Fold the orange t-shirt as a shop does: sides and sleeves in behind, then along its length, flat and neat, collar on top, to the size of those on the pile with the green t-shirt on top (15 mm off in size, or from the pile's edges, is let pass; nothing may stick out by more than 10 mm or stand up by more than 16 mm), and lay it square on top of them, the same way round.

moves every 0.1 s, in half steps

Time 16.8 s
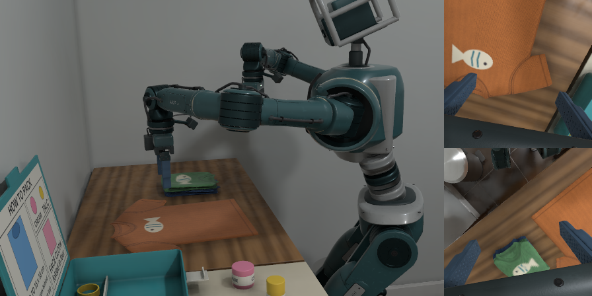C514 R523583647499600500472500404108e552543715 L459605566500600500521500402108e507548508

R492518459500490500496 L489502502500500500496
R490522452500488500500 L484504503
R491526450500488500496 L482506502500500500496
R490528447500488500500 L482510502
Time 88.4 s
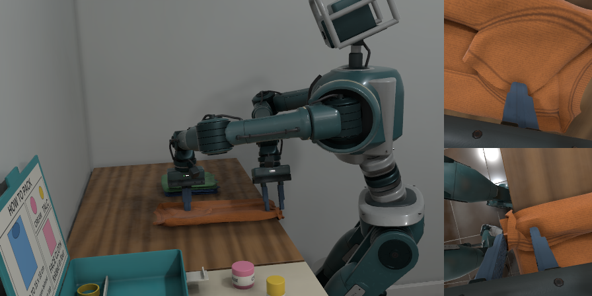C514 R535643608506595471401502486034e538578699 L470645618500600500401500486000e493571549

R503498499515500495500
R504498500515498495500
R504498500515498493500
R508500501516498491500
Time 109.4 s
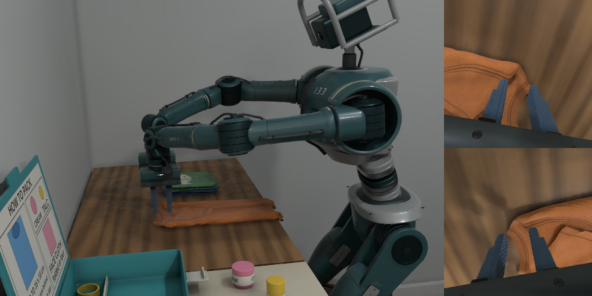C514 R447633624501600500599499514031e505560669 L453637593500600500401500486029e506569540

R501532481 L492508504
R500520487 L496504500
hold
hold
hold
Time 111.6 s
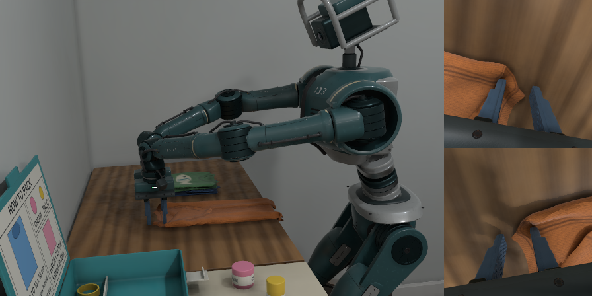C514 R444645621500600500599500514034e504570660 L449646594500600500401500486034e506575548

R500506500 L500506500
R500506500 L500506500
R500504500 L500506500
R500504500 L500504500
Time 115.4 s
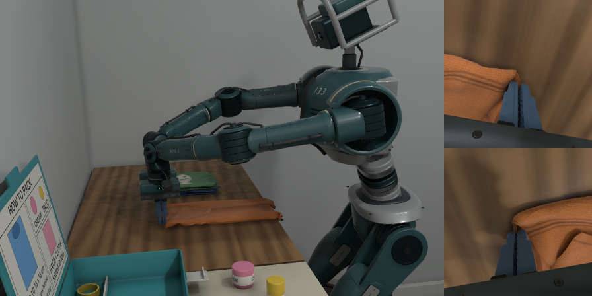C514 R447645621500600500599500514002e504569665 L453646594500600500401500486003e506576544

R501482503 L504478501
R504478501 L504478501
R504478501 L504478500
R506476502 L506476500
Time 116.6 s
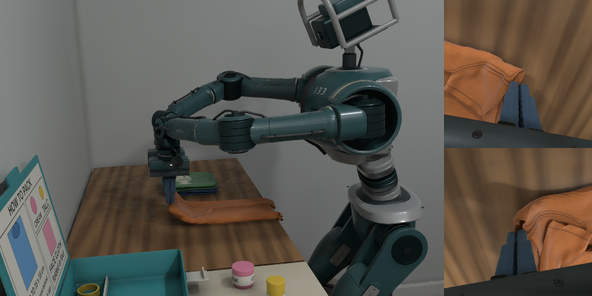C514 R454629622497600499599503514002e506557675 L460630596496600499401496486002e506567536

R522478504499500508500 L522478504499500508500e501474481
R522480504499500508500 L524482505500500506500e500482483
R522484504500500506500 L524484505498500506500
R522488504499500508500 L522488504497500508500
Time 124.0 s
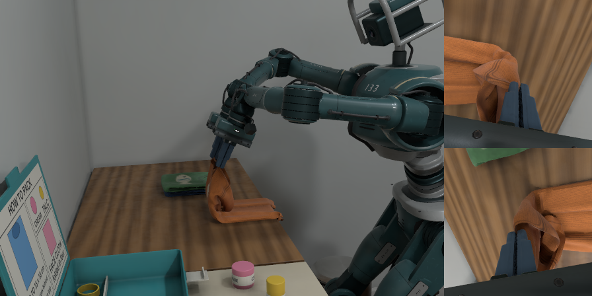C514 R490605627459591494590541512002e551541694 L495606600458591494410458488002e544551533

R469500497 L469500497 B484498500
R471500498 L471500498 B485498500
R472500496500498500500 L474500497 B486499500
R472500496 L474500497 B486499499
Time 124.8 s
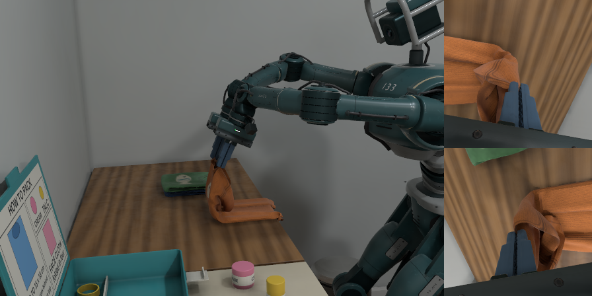C514 R490606627459591494590541513002e559545688 L496606600458591494410458488002e555553538

R482498497 L482500497 B490499500
R484500498 L483500500 B491499500
R485502499 L485500499 B492499499
R487500500 L488500498 B494500499
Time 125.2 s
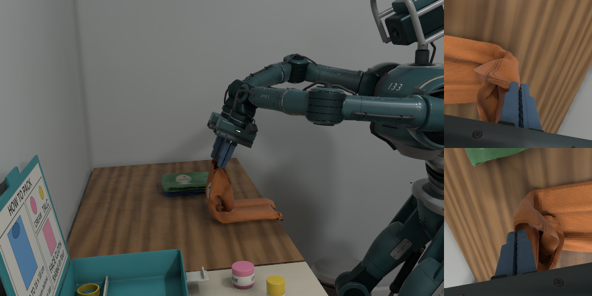C514 R490606627459591494590541513002e562546687 L496606600458591494410458487002e559553540

R488500498 L490500498 B495500500
R490500498 L490500498 B495500500
R494500500 L494500500
R496498500 L497500501 B498500500
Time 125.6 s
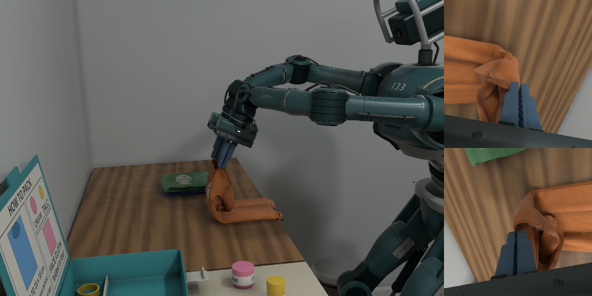C514 R491605627459591494590541513002e564547685 L496606600458591494410458487002e560554541

L496500499
hold
hold
L500500500
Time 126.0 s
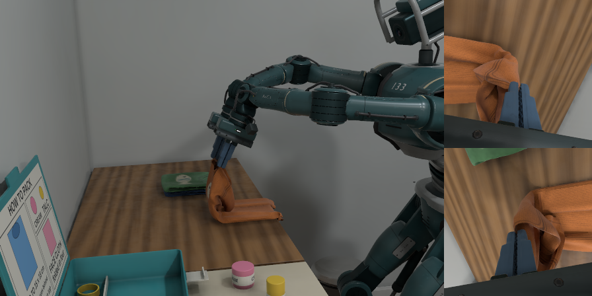C514 R490605627459591494590541513002e564547685 L496606600458591494410458487002e561554541

Le502490501
Re503492499
hold
hold
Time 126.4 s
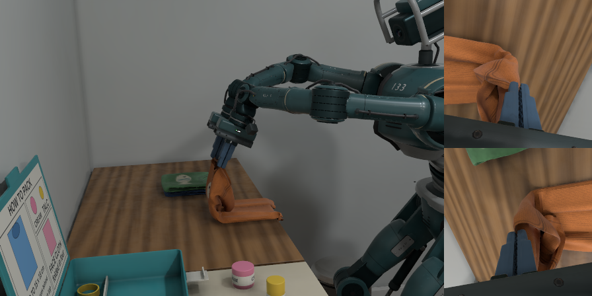C514 R490605627459591494590542513002e564546685 L496606600458591494410458487002e561552541

hold
R500500500
hold
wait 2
R512500502500500506500 L510500502498500506500
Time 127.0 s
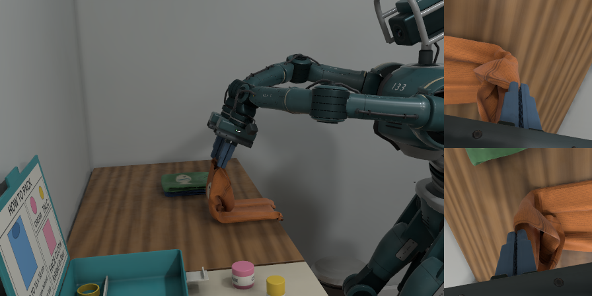C514 R491605627459591494590542513002e564546685 L496606600458591494410457487002e561552541

R521500506498500512500 L519500505498500510500
R527500508497500514500 L525500507500500513500
R527502508498500512500 L526502505499500515500
R528506506500500513500 L526504505497500514500
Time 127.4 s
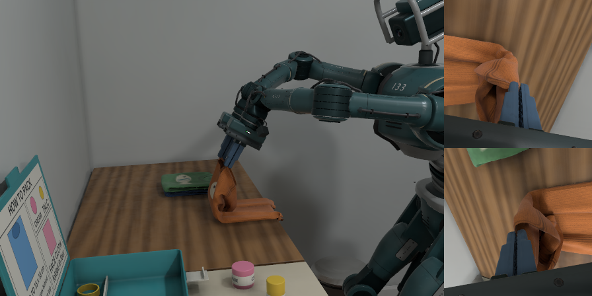C514 R496606629450586493585551512002e567544692 L502607602449586493415448488002e562551538

R528506506499500515500 L528506506498500512500
R530506507498502516500 L530506507497500514500
R531508507498502516500 L530508505498500516500
R532508506499500515500e513492522 L530508505499500515500
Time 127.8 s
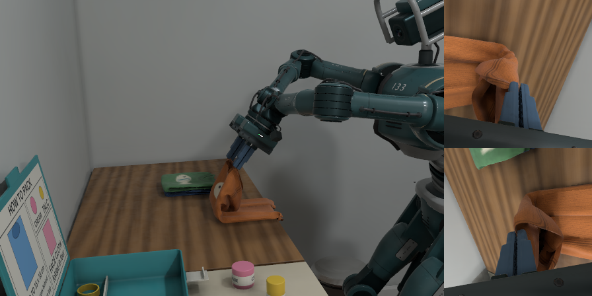C514 R503607630440580492579561511002e570543698 L508608603440579492421439489002e562551536

R532512506499500515500 L530510505497500514500
R535514504498500516500 L532514506496500516500
R536518507498500516500 L536518507497500518500
R535522504498500516500 L537522505498500516500e498502512
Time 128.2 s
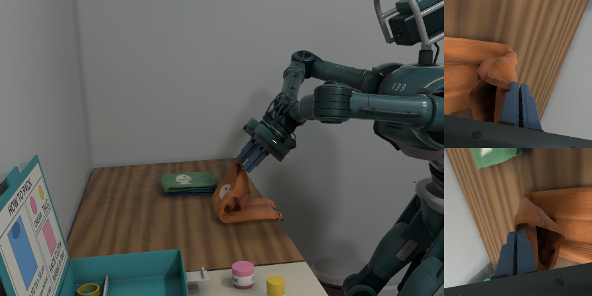C514 R510610631431572491571570510002e572544702 L516611604431571491429430490002e562552537

R535526504498500516500 L535526502498500516500
R535528504498500516500 L535528502498500516500
R535528504496500516500 L535530504496500516500
R535528504496500516500 L533528504496500516500
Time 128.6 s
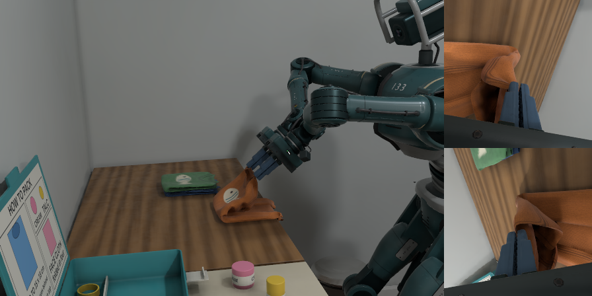C514 R518616632423563489562578508002e572550705 L523617605422562490438422492002e561554540

R532528506499500515500 L533528504497498514500
R528528504499500515500 L531532503497498514500
R526530503499500515500 L526532503497500514500
R526532503498500512500 L526532503500500513500
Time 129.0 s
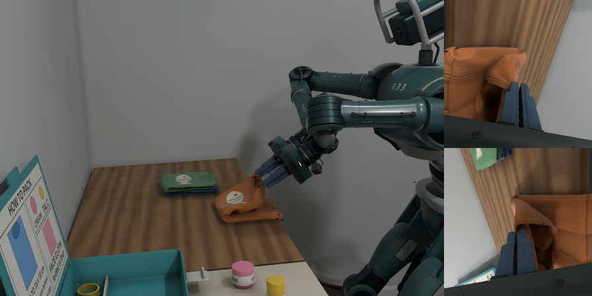C514 R524623633417554489553584507002e571558706 L530624606416554489447416493002e560560546

R526530503498500512500e495530496 L525530503500500513500
R524528505498500512500 L523530502498500512500
R521528501498500510500 L520528503498500510500
R519528501498500510500e503548499 L518528503498500510500
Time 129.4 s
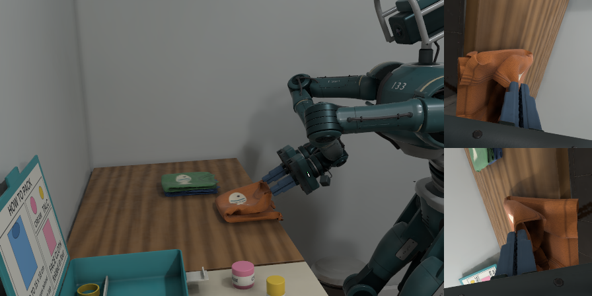C514 R529629633413547488546588506002e571565705 L534630606412547488454411494002e560566551

R516526502500500511500e508554507 L516526502498500510500
R516524504498500510500 L516524502498500510500
R514522503498500510500 L516524502499500508500
R515524501499500508500e508540501 L515524501499500508500e504520523
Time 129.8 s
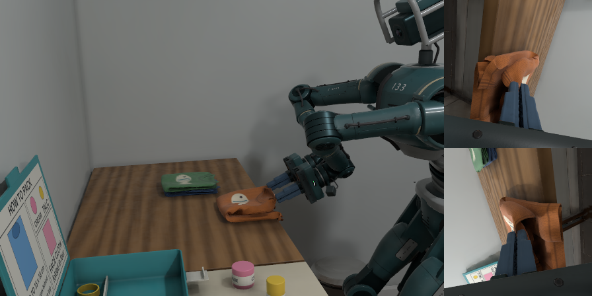C514 R533634634409540487540592505002e572575706 L538635607409540488460409494002e560572556

R513522500499500508500e515548506 L512522502499500508500
R508514503 L508514503
hold
hold
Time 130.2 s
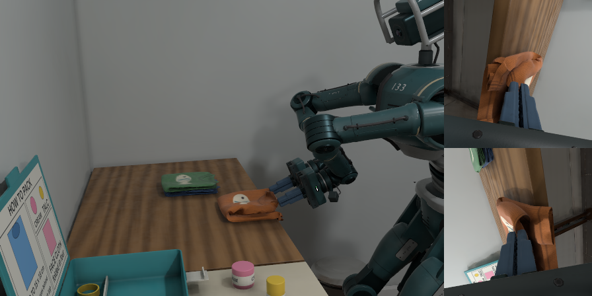C514 R534637634408538487537593505002e574581707 L539638607408538488463407495002e561574559

hold
hold
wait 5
R502504501500500504500 L502504501499500504500
R504508501499500508500 L504508500499500508500
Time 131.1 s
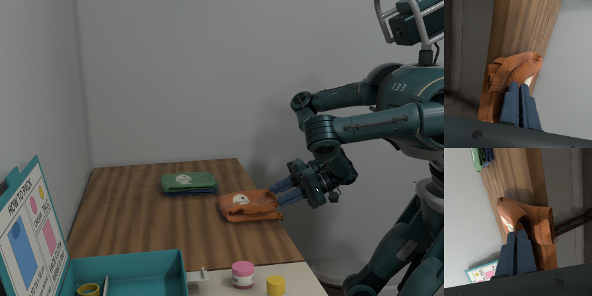C514 R534637634408536487535593505002e574582707 L539638607407536488464407495002e561575559

R506510500498500510500 L506510500498500510500
R506512500498502512500e511534500 L506512500498498512500
R506512502500502513500e516538504 L506512500497498514500
R508512503500500513500e516534504 L506512502499500515500
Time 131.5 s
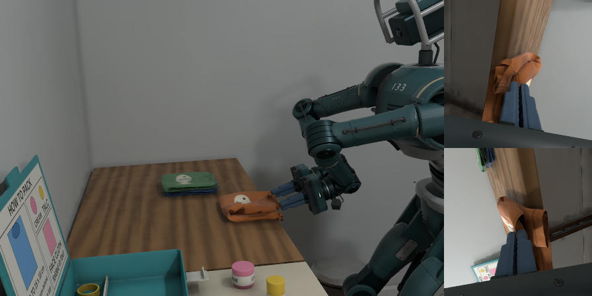C514 R536640634405528487527596504002e576588706 L541641607405527487473404497002e562579563

R506510502497500514500e515530501 L506510500500500513500
R504508501498500512500e513526500 L506508500498500510500
R502504501 L504504501498500506500
hold
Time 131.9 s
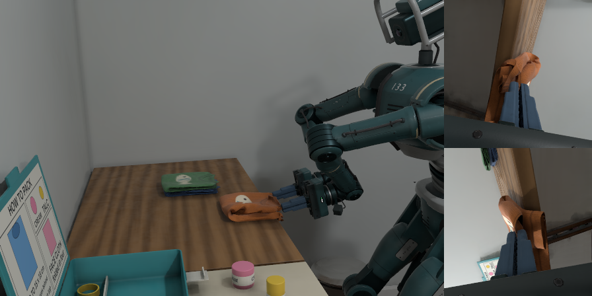C514 R536641635403521487521598503002e579593706 L542642608403521487479402497002e563582566

L500500500
hold
R500500500499500502500
R500500500499500502514
R502500501499500504500
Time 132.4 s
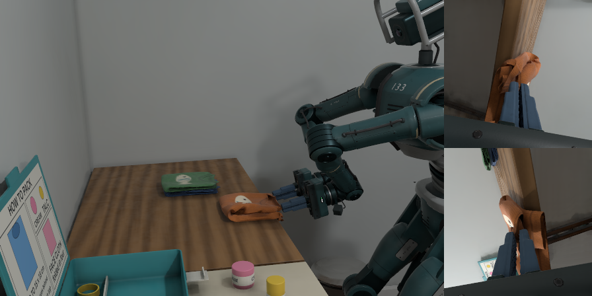C514 R536641635403520487520598503011e579593706 L542642608403521487479402497002e563582566

R506500502499500508520
R508502503499500508500
R506504502499500508513e514520503
R506504502499500508500e519522507
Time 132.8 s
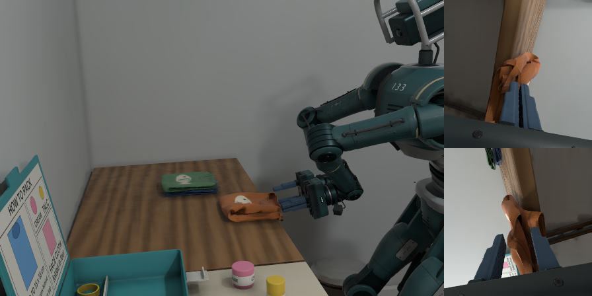C514 R538642635402514487514599502037e580596707 L542642608403521487479402497002e563582566

R507504505499500508510e517520506
R507506505499500508500
R506508502499500508510
R506508502499500508500
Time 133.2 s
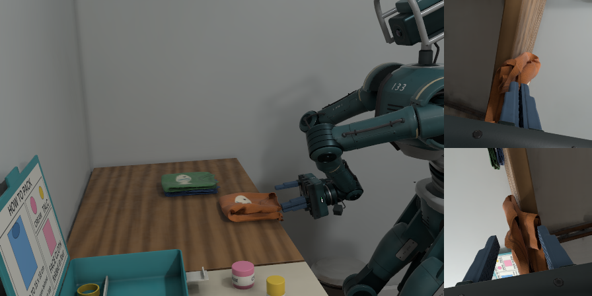C514 R539643636401508486508600501055e583600707 L542642608403521487479402497002e563582566

R503508503499500508513e513518500
R503508503499500508500
R501508503499500508512
R499506502497500508500
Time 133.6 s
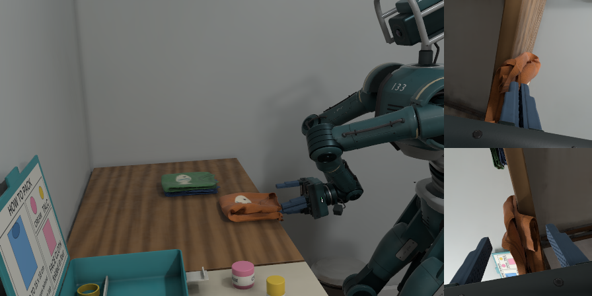C514 R540645636401502486502600500076e585603707 L542642608403521487479402497002e563582566

R499506502497500508509e513514500
R499506502499500508500
R499508504500500506500
hold
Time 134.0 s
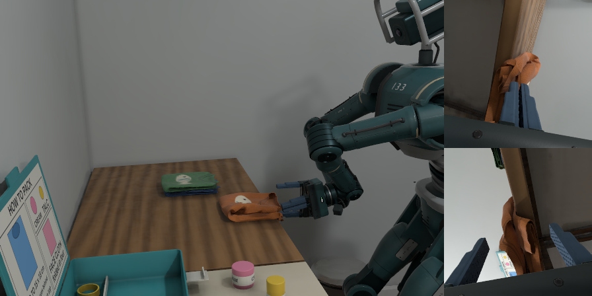C514 R539646637401497486497600499085e586605706 L542642608403521487479402497002e564582566

hold
hold
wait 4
R492500499
R482498497
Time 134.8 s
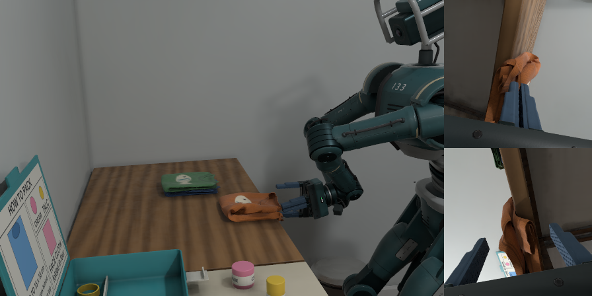C514 R539646637401497486497600499085e586605706 L542642608403521487479402497002e564582566

R474498495
R474498497500500500496
R475498497
R480498497500500500494
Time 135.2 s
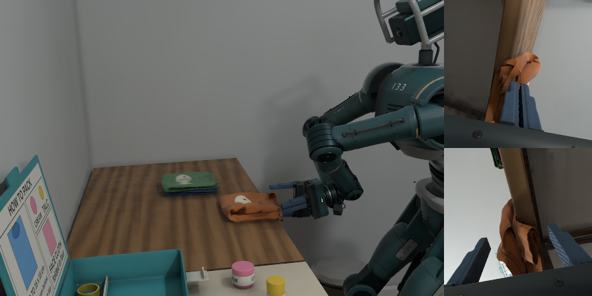C514 R533646636401497487497600499081e585604705 L542642608403521487479402497002e564582566

R488496498
R494494498500500500496
R498492499
R500494500500500500496
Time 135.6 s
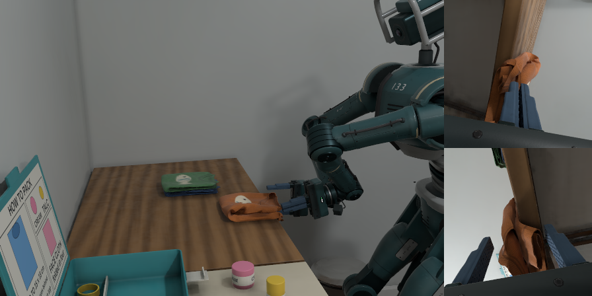C514 R531645636401497487497600499071e584604705 L542642608403521487479402497002e564582566

R504494501
R506492502500500500495
R510490502
R510494502500500500496
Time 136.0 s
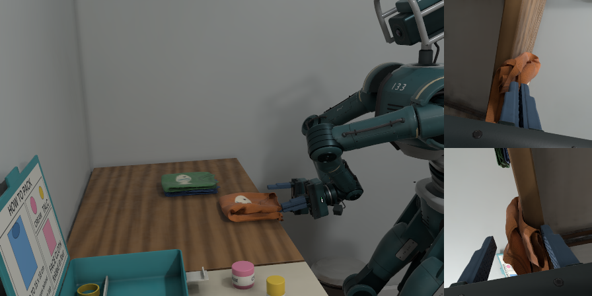C514 R532643636401497487497600499063e585603706 L542642608403521487479402497002e564582566

R506496500
R506494502500500500496
R504492501
R500492500499500502496
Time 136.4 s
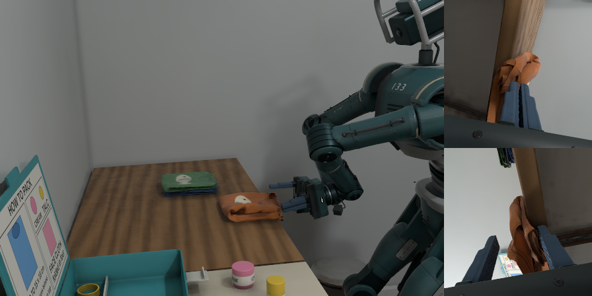C514 R534642636401497487497600499055e585603707 L542642608403521487479402497002e564582566

R496494499
R494496500500500500496e491492497
R492496499e491492497
R492498497
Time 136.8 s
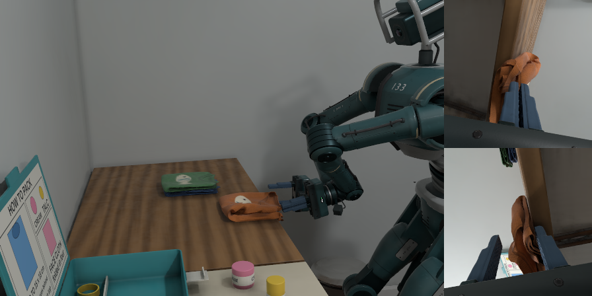C514 R532641636401497486497600499047e584602706 L542642608403521487479402497002e563583566

R494500498
R494500500
hold
hold
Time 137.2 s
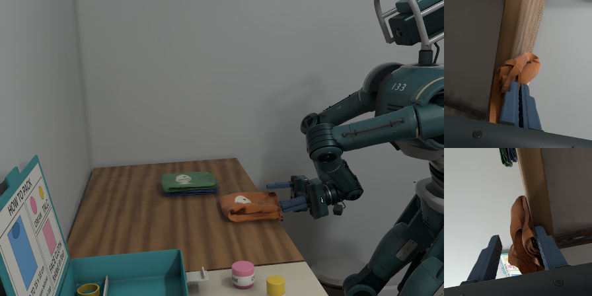C514 R531641636401497486497600499047e584602706 L542642608403521487479402497002e563582566

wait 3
R504500501502500501497
R506502500502500501493
R506502500500500500500
R506502500500500500496
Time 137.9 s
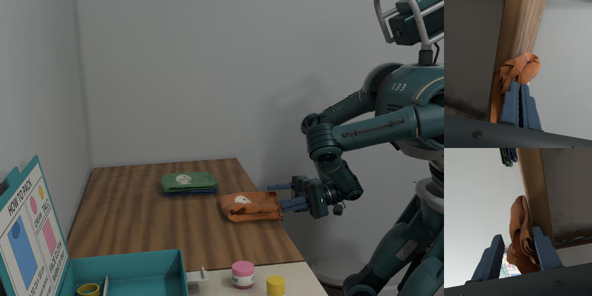C514 R532641636401497486497600500040e584602706 L542642608403521487479402497002e563582566

R508504501
R508504501
hold
hold
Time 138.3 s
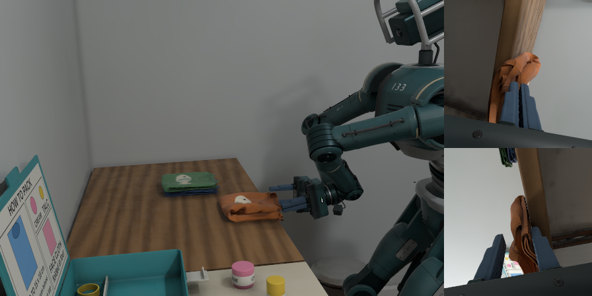C514 R534642636401497486497600500036e584603706 L542642608403521487479402497002e563582566

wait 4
R496500499
R494500500
R494500500
R494502500500500500494
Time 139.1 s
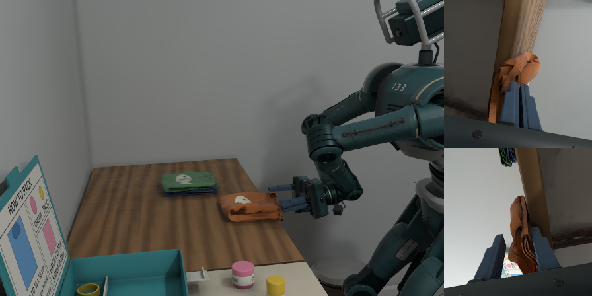C514 R533642636401497486497600500036e584602706 L542642608403521487479402497002e563582566

R494504500
R496506499500500500491
R500506500
R500506500498500499494
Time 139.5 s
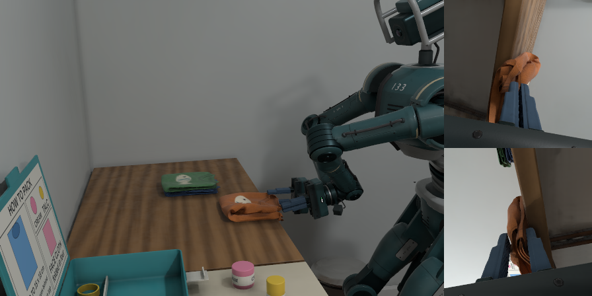C514 R532643636401497486496600500024e584603706 L542642608403521487479402497002e563582566

R500508500
R500508500500500500495
R500506500
R500506500500500500494
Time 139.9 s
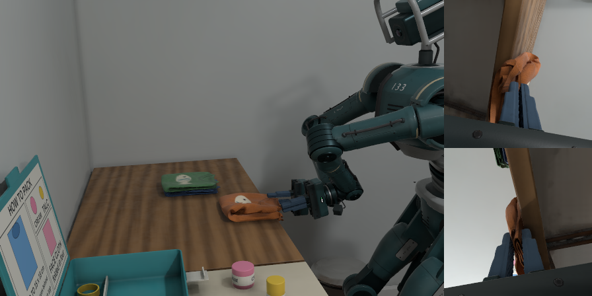C514 R532644636401497487497600499013e584604705 L542642608403521487479402497002e563582566

R500506500500500500494
R500506500
hold
hold
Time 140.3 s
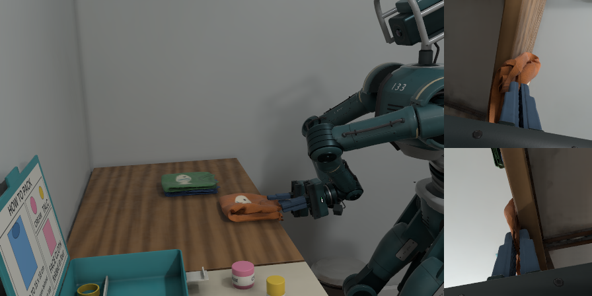C514 R532645636401497487497600499007e585604705 L542642608403521487479402497002e563582566

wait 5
L500500500500500500515
L500500500500500500507
hold
L500500500500500500497
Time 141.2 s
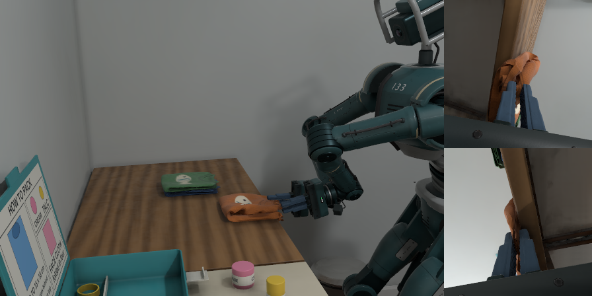C514 R532645636401497487497600499007e585604705 L542642608403521487479402497008e563582566

hold
L500500500500500500506
hold
hold
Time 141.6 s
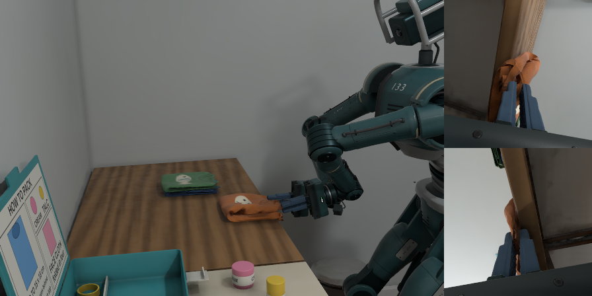C514 R532645636401497487497600499007e585604705 L542642608403521487479402497007e563582566

L502500501500500500508
hold
hold
hold
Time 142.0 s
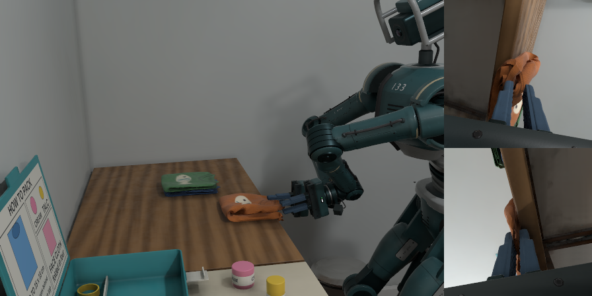C514 R532645636401497487497600499007e585604705 L542642608403521487479402497015e564583566

L501500498500500500507
hold
L502500501
hold
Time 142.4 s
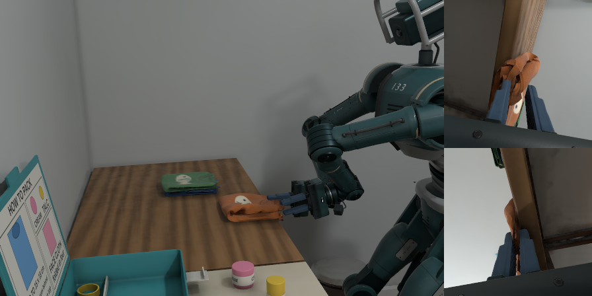C514 R532645636401497487497600499007e585604705 L542642608403521487479402497022e564583566

hold
hold
L515494501501500496505e499482515
L527488502501500492507e498464527
L523484500502500490500e496460518
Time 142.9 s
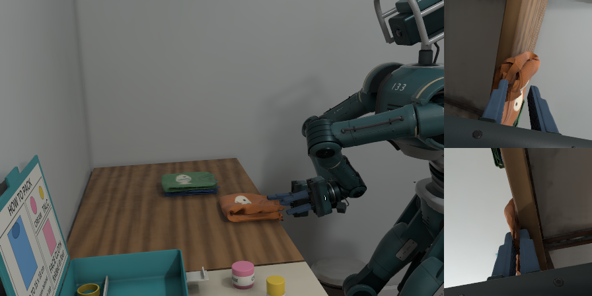C514 R532645636401497487497600499007e585604705 L545641608404524487476403497029e563579569

L513482499503500486500e493470495
L503476497502500484500
L497470497501500481500
L491466497502500477500
